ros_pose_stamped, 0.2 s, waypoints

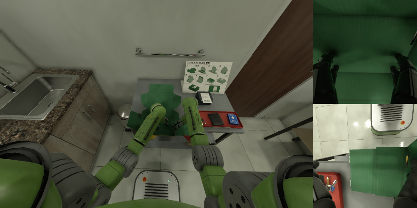R 457 -220 836, -20 -14 -97, 0 99 -14, 126, tips 19 -101 127, 18 101 130, -18 102 129, -18 -103 129. L 509 7 817, 22 -1 -98, 2 100 0, 126, tips 18 77 145, 18 -77 145, -18 -74 147, -18 74 147. Base. Camera 105 2 1582, 61 3 -79, 5 -100 0
right_pose: {position: {x: 0.4575, y: -0.2202, z: 0.8362}, orientation: {x: -0.005, y: -0.993, z: 0.071, w: 0.099}}
right_gripper: {position: 0.1261}
right_thumb: {thumb_x: 0.0187, thumb_y: -0.1006, thumb_z: 0.1272}
right_index: {index_x: 0.0184, index_y: 0.1009, index_z: 0.1298}
right_middle: {middle_x: -0.0184, middle_y: 0.1022, middle_z: 0.1285}
right_ring: {ring_x: -0.0184, ring_y: -0.1026, ring_z: 0.1288}
left_pose: {position: {x: 0.5095, y: 0.0067, z: 0.8173}, orientation: {x: 0.011, y: 0.994, z: -0.002, w: 0.108}}
left_gripper: {position: 0.1261}
left_thumb: {thumb_x: 0.0182, thumb_y: 0.0774, thumb_z: 0.1450}
left_index: {index_x: 0.0184, index_y: -0.0774, index_z: 0.1453}
left_middle: {middle_x: -0.0184, middle_y: -0.0738, middle_z: 0.1467}
left_ring: {ring_x: -0.0184, ring_y: 0.0738, ring_z: 0.1469}
base: {forward: 0.0000, left: 0.0000, turn_left: 0.000}

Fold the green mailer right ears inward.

right_pose: {position: {x: 0.4577, y: -0.2045, z: 0.8368}, orientation: {x: -0.007, y: -0.995, z: 0.070, w: 0.071}}
right_thumb: {thumb_x: 0.0186, thumb_y: -0.1012, thumb_z: 0.1274}
right_index: {index_x: 0.0184, index_y: 0.1026, index_z: 0.1290}
right_middle: {middle_x: -0.0184, middle_y: 0.1028, middle_z: 0.1277}
left_pose: {position: {x: 0.5054, y: 0.0113, z: 0.8018}, orientation: {x: 0.010, y: 0.994, z: -0.001, w: 0.108}}
left_gripper: {position: 0.1238}
left_thumb: {thumb_x: 0.0192, thumb_y: 0.0724, thumb_z: 0.1470}
left_index: {index_x: 0.0184, index_y: -0.0750, index_z: 0.1458}
left_middle: {middle_x: -0.0184, middle_y: -0.0737, middle_z: 0.1468}
left_ring: {ring_x: -0.0184, ring_y: 0.0743, ring_z: 0.1472}
base: {forward: 0.0000, left: 0.0003, turn_left: 0.000}
